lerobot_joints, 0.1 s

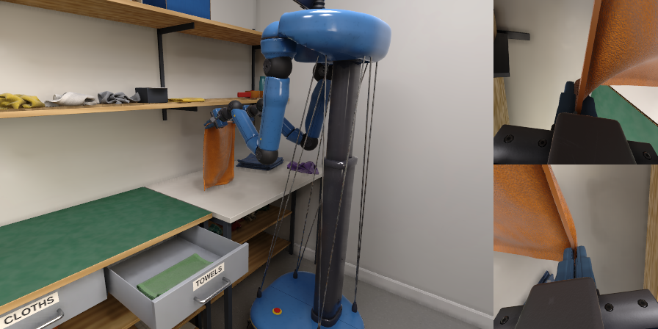R joints -20 3 129 -18 -71 -72, 575 -102 1185, 89 2 -45, 45 -4 89, 6. L joints -18 3 129 -16 -71 -76, 579 121 1177, 88 0 -47, -47 0 -88, 7. Torso joints 796. Base. Camera -585 1248 1383, 60 -76 -25, -78 -62 1
{"right_j1.pos": -20.1, "right_j2.pos": 2.8, "right_j3.pos": 129.5, "right_j4.pos": -17.6, "right_j5.pos": -71.2, "right_j6.pos": -72.5, "right_grip.pos": 6, "left_j1.pos": -17.6, "left_j2.pos": 2.7, "left_j3.pos": 128.8, "left_j4.pos": -16.5, "left_j5.pos": -71.2, "left_j6.pos": -76.2, "left_grip.pos": 8, "t1.pos": 795.7, "forward.pos": 0.0, "left.pos": 0.0, "turn_left.pos": 0.0}

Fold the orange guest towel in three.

{"right_j1.pos": -20.3, "right_j2.pos": 3.5, "right_j3.pos": 132.9, "right_j4.pos": -19.4, "right_j5.pos": -73.3, "right_j6.pos": -75.0, "right_grip.pos": 7, "left_j1.pos": -19.2, "left_j2.pos": 3.7, "left_j3.pos": 132.7, "left_j4.pos": -18.1, "left_j5.pos": -73.2, "left_j6.pos": -76.1, "left_grip.pos": 0, "t1.pos": 795.7, "forward.pos": -0.2, "left.pos": 0.1, "turn_left.pos": 0.0}
